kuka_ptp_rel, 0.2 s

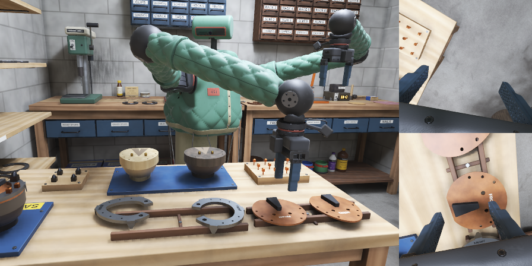R joints 110 31 -124 73 -67 73 -40, 964 -264 917, 0 -1 -100, 96 -30 0, 70. L joints 112 42 -92 104 -72 98 -116, 734 148 1141, 0 0 -100, 0 100 0, 110. Torso joints 569. Base. Camera 1479 -758 1198, -87 42 -24, 43 90 2

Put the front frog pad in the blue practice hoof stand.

R: PTP_REL {A1 -0.66, A2 0.62, A3 -0.16, A4 0.48, A5 -0.60, A6 -0.75, A7 -0.28}
